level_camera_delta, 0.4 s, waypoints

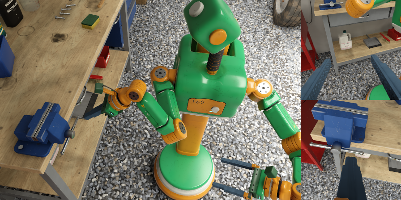R -218 702 492, -77 64 5, 7 0 100, 0. L 229 783 319, -83 35 44, 45 -5 89, 80. Camera 1709, 0 78 62, 100 0 0

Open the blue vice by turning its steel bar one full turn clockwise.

R466512509500500500501 L500500500500500500500
